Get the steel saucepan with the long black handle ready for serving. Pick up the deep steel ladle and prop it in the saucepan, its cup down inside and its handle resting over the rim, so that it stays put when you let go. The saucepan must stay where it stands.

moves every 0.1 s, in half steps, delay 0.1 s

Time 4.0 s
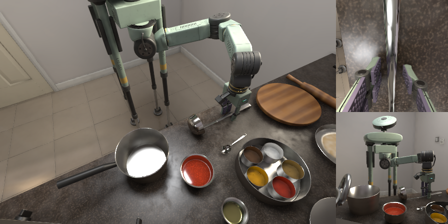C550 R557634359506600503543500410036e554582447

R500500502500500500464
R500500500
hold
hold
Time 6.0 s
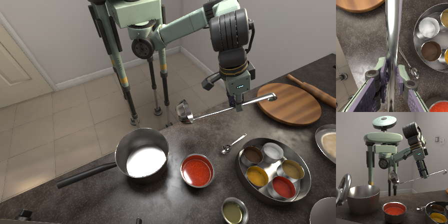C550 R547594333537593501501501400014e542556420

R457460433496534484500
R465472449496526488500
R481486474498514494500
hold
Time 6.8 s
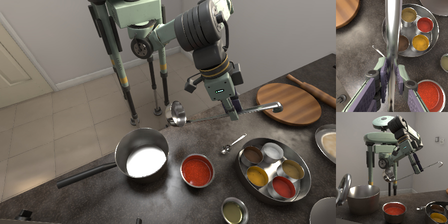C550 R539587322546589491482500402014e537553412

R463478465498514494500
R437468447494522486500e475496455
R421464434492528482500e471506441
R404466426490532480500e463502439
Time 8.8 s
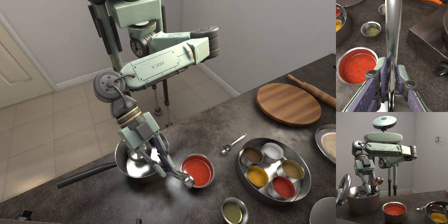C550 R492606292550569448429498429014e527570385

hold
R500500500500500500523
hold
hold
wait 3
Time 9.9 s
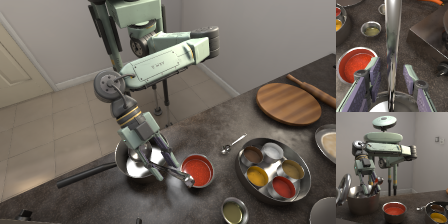C550 R491605292550569448429498429039e527570385

R477450524500500500540
R475428527500500500535e488468506
R475412525e484462506
R480408520e480458506
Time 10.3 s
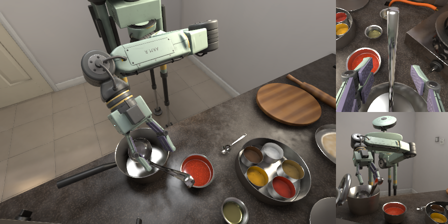C550 R486591297550569448429497430070e525563386

R486416512e480460506
R492428508e482468504
R496450504
R500476502
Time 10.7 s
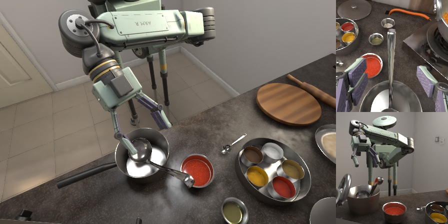C550 R484576299549570448429497429080e521556387

hold
hold
hold
hold
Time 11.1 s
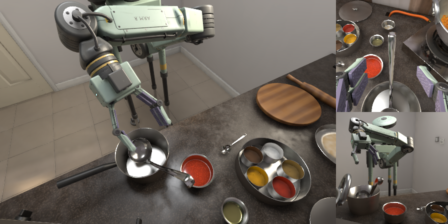C550 R484575299550569448429498429080e521556387

hold
hold
hold
hold
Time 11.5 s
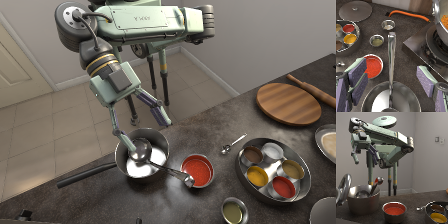C550 R484575299550569448429498429080e521556387

done
